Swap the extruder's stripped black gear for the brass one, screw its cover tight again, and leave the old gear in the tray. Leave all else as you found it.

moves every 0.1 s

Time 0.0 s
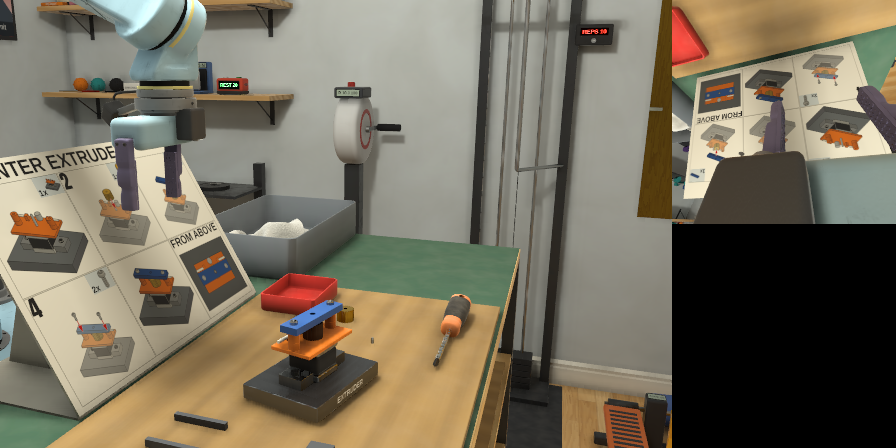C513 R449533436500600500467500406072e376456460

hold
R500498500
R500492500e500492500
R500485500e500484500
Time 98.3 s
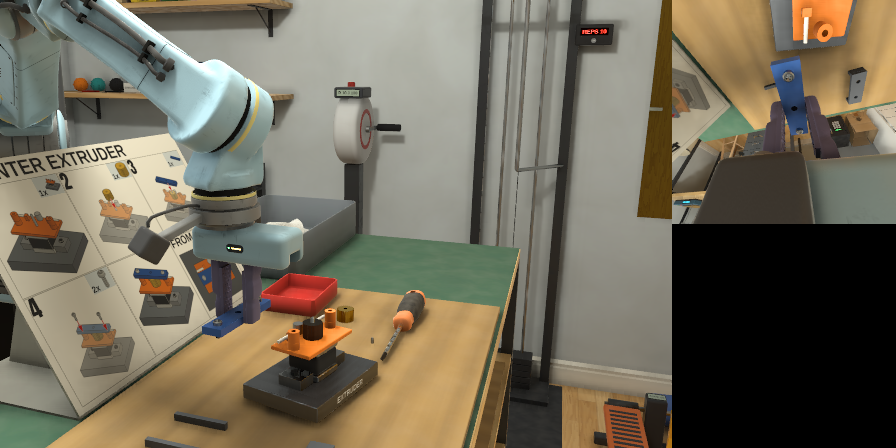C513 R470558400500600500592500460021e406473439

R469521473500494500500e481513484
R480532482499496500500e490518485
R490539491
R497538497
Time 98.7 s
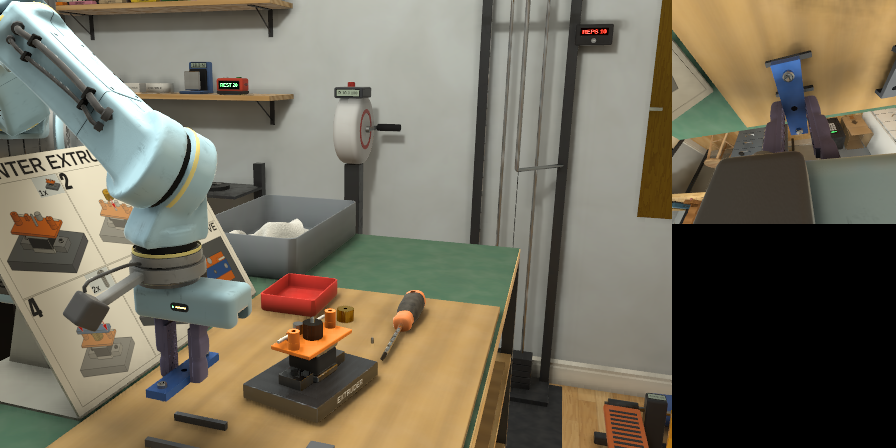C513 R460571391500600500594500467021e401480432

R500532499
R500524500
R500515500500500500500
R500509500
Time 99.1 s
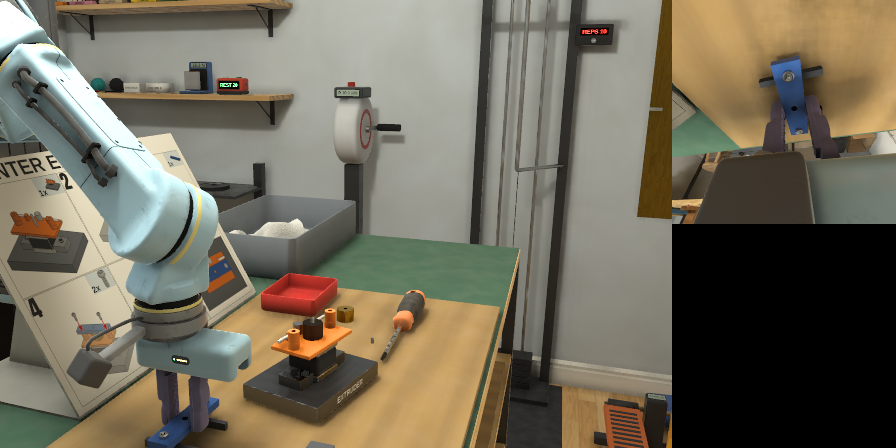C513 R460582391500600500594500467021e403486430

R500504500
hold
hold
R500501500500500500510
R500501500500500500509
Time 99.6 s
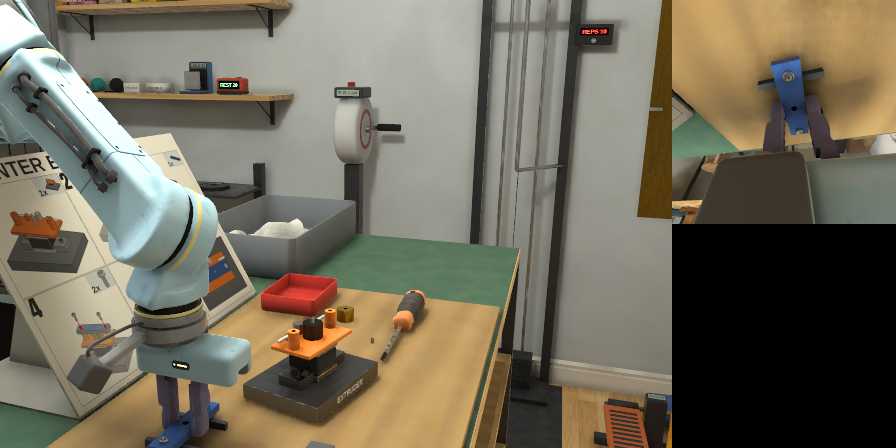C513 R460583391500600500594500467022e403487429

hold
hold
hold
hold
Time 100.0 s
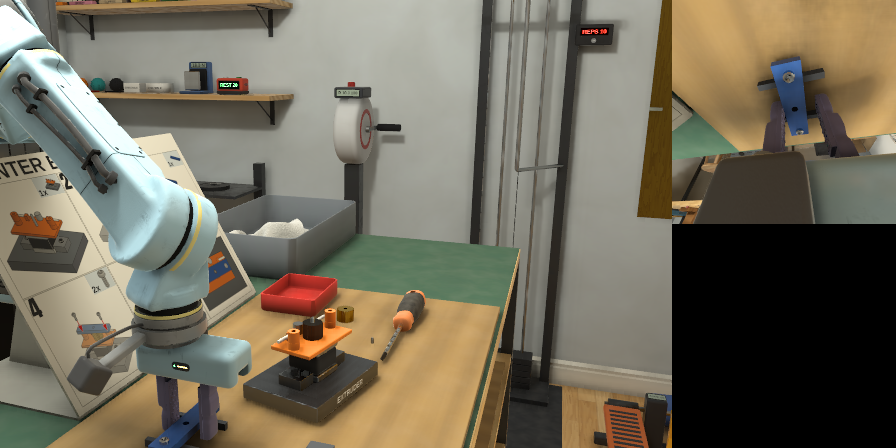C513 R460583391500600500594500467031e403487429

hold
hold
hold
R499492501
R498482502
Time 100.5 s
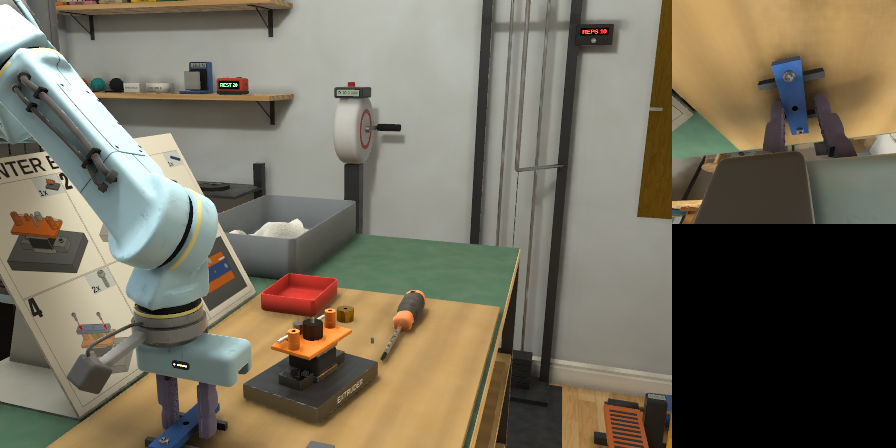C513 R460582391500600500594500467030e403486430

R501469503500504500500
R506463505500509500500
R514469511500519500500
R520479517500530501500
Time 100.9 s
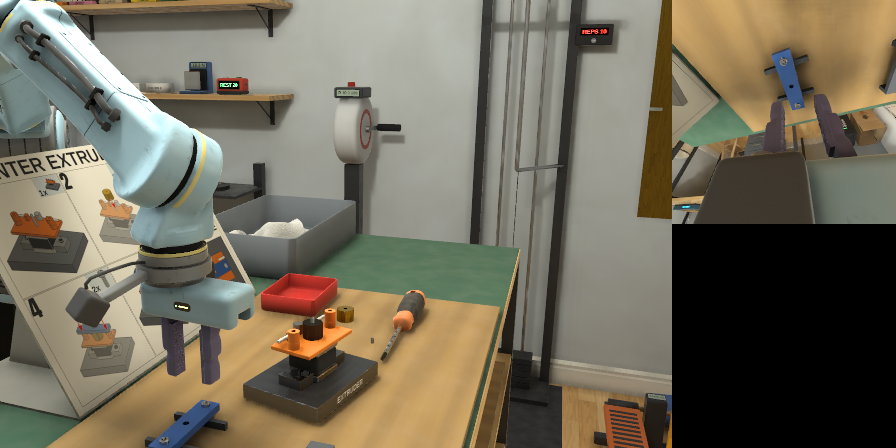C513 R462568394501600500588499452030e403477435

R527485521501539501500
R531487523500543500500e523492517
R532488525500546500500
R532488525500546500500
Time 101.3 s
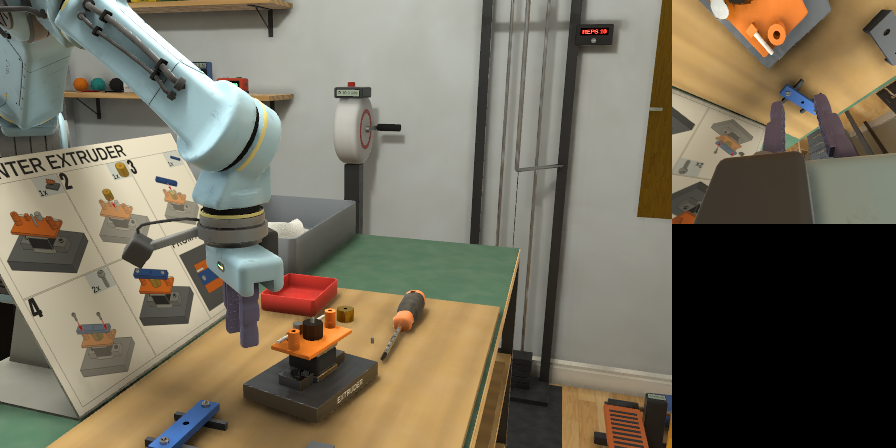C513 R474563403500600500549500413030e414473443

R533487526500547500500
R533487526500547500500
R530489524500544501500
R527492521501539501500
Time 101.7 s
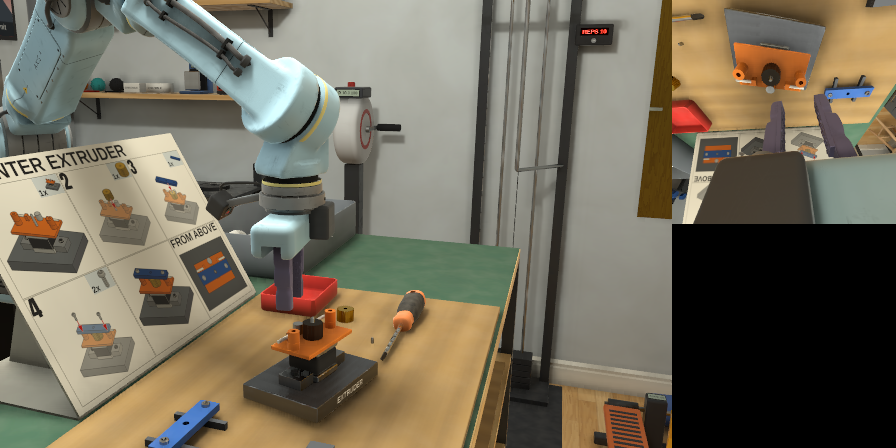C513 R489557415500600500472500404030e426470453

R519500514500527500500
R509509507500514500500
R503508502
R501503500500501500500
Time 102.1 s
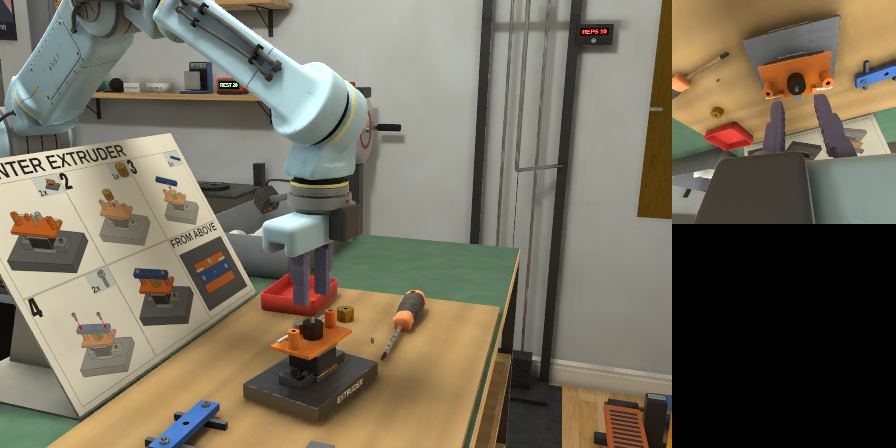C513 R495558419500600500448500415030e431472457

hold
hold
hold
R500505500
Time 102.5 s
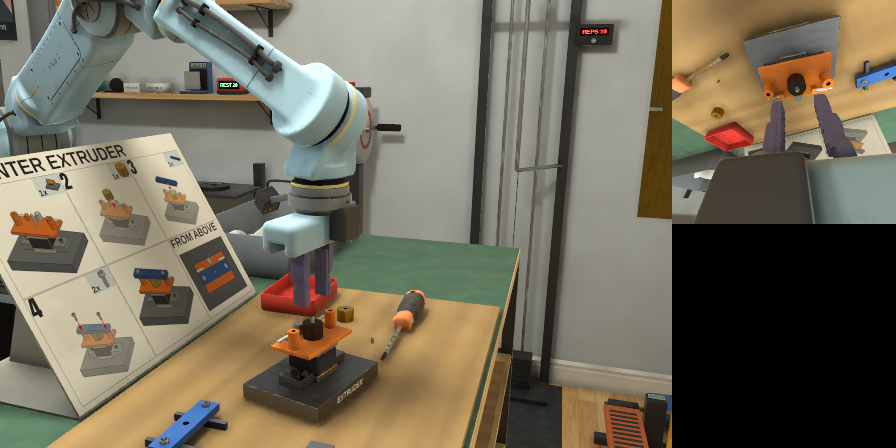C513 R495558419500600500447500415030e431472457

R500511500
R500516499
R499518499
R499516498
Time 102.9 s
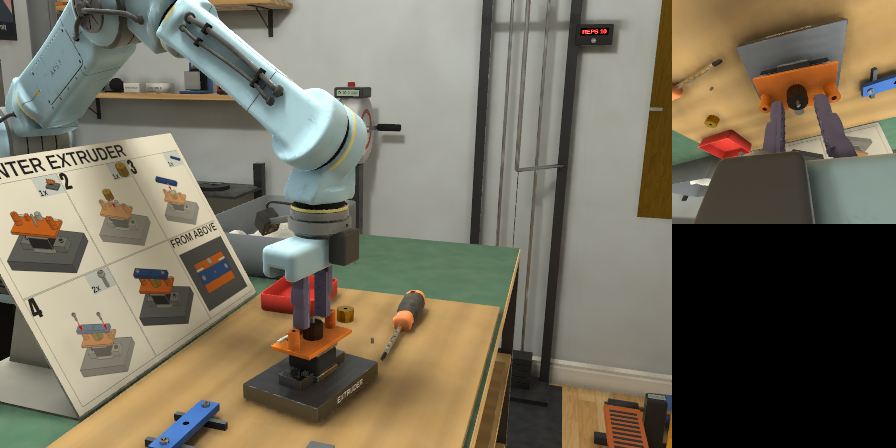C513 R495566419500600500447500415030e432475455

R499510498
R499505499
hold
hold
